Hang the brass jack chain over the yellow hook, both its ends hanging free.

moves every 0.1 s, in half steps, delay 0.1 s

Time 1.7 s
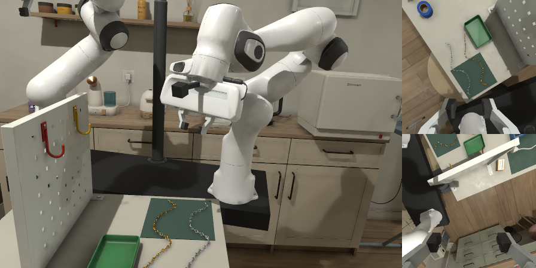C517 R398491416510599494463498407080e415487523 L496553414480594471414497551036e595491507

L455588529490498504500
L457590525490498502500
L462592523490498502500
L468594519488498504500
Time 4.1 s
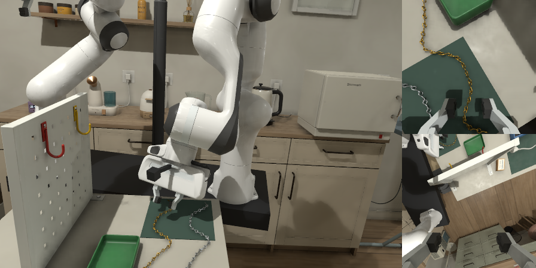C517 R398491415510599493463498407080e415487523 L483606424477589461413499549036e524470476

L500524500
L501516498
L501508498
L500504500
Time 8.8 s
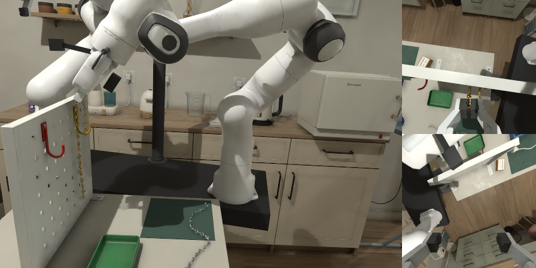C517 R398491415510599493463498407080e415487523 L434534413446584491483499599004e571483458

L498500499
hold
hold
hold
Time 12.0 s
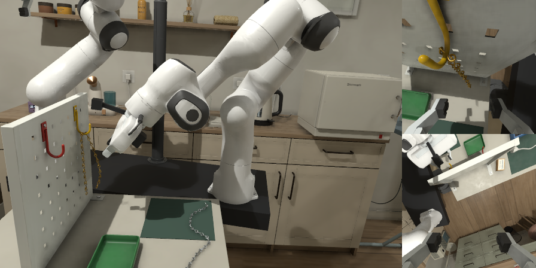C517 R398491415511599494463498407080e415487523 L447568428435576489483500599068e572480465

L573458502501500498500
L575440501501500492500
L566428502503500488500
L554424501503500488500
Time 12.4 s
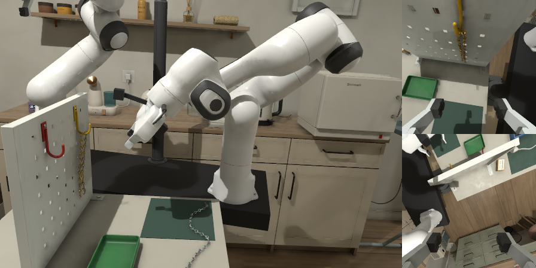C517 R398491415511599494463498407080e415487523 L462557428438578489483500599080e600498476

L543426501502500490500
L528444501503500493500
L515464500502500494500
L506484500
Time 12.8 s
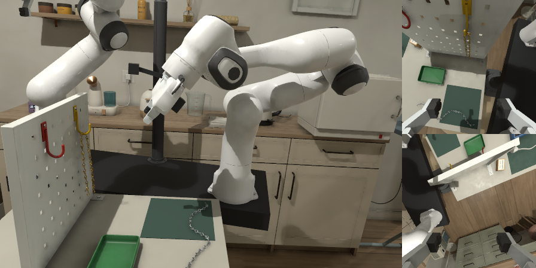C517 R398491415510599494463498407080e415487523 L471544428443581490483500599080e608507482

hold
L500500500
hold
hold
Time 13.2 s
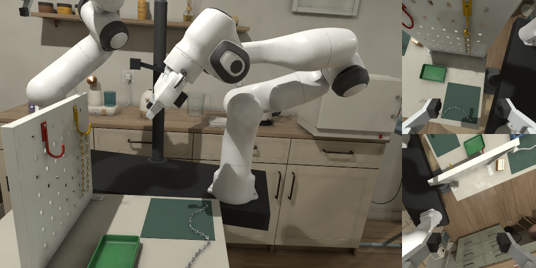C517 R398491415510599494463498407080e415487523 L471542428443582490483500599080e608507482

hold
hold
hold
hold
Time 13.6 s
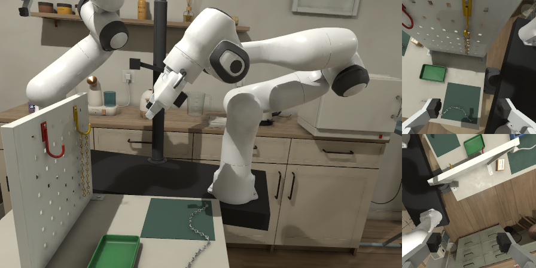C517 R398491415510599493463498407080e415487523 L471542428443582490483500599080e608507482

hold
hold
hold
hold
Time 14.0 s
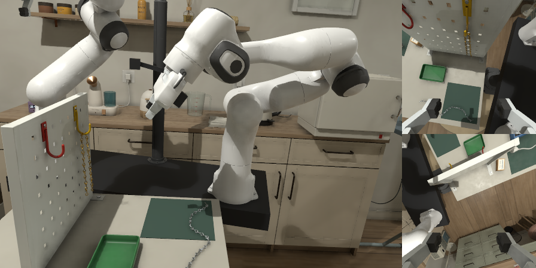C517 R398491415510599493463498407080e415487523 L471542428443582490483500599080e608507482

hold
hold
hold
hold
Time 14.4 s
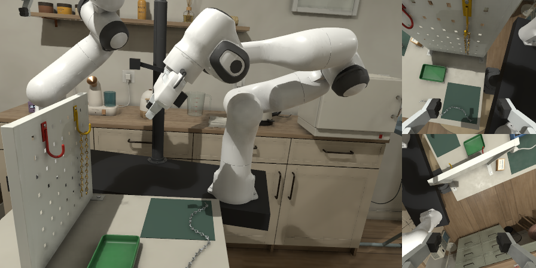C517 R398491415510599493463498407080e415487523 L471542428443582490483500599080e608507482

hold
hold
hold
hold
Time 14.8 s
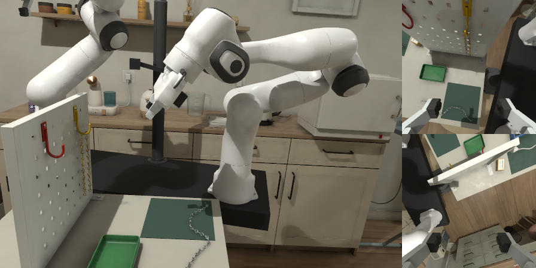C517 R398491415510599493463498407080e415487523 L471542428443582490483500599080e608507482

done
